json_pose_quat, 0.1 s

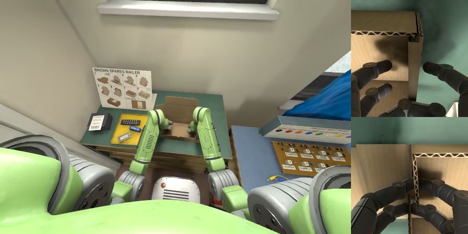R 466 -94 27, 11 -1 -99, 0 100 -1, 0, tips 18 1 144, 18 15 141, -18 7 138, -18 -7 139. L 482 124 45, 34 -4 -94, 4 100 -3, 41, tips 18 25 142, 18 -32 145, -18 -33 144, -18 -21 94. Base. Head 6 57. Camera 101 7 768, 54 5 -84, 10 -99 0
{"right": {"position": [0.466, -0.094, 0.027], "rotation": [0.055, -0.001, 0.998, -0.003], "gripper": 0.000, "thumb": [0.018, 0.001, 0.144], "index": [0.018, 0.015, 0.141], "middle": [-0.018, 0.007, 0.138], "ring": [-0.018, -0.007, 0.139]}, "left": {"position": [0.482, 0.124, 0.045], "rotation": [0.174, 0.017, 0.984, -0.018], "gripper": 0.041, "thumb": [0.018, 0.025, 0.142], "index": [0.018, -0.032, 0.145], "middle": [-0.018, -0.033, 0.144], "ring": [-0.018, -0.021, 0.094]}, "base": [0.000, 0.000, 0.000], "head": [0.100, 0.998]}

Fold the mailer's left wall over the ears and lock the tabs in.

{"right": {"position": [0.466, -0.095, 0.024], "rotation": [0.054, -0.002, 0.999, -0.003], "thumb": [0.018, 0.010, 0.139], "index": [0.018, 0.003, 0.134], "middle": [-0.018, -0.003, 0.133], "ring": [-0.018, 0.003, 0.134]}, "left": {"thumb": [0.018, 0.024, 0.141], "index": [0.018, -0.033, 0.145], "middle": [-0.018, -0.032, 0.144], "ring": [-0.018, -0.017, 0.101]}, "head": [0.099, 0.998]}
